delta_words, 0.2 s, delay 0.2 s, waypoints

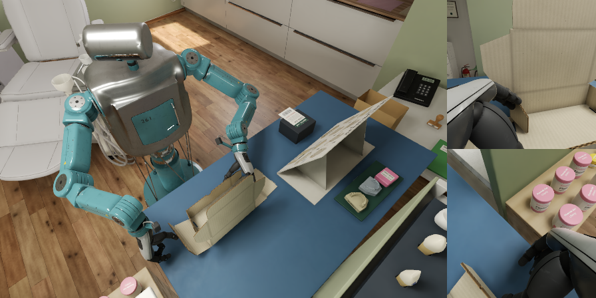R -221 836 277, 61 75 26, -43 58 -69, 32, tips 14 15 124, 15 79 126, 6 43 74. L -1 843 494, -39 73 -56, -71 15 68, 96, tips 15 11 123, 21 -105 124, 4 -108 125. Base. Camera 898, -5 77 63, 100 6 0

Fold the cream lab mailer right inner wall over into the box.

R right 17 up 8 away 15 tipaway 4 ccw 2 tipright 4 open 2t500498500i500499500m500500501 L left 1 down 12 near 1 tipaway 2 tipleft 1 close 12t501496501i488515502m509497500 B500500500
